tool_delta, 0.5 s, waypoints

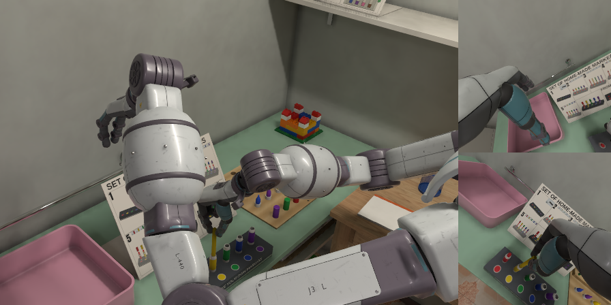R 7 855 953, 3 100 -1, -84 3 54, 1, tips 22 41 153, 25 68 155, 8 56 79. L -192 585 908, 0 100 0, 77 0 -64, 119, tips 22 14 152, 30 -130 154, 6 -130 154. Base. Camera 1050, 3 54 84, 100 -6 0

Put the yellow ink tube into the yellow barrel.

R500501543499499500499t501508498i501492497m500499501 L500500500 B501500500
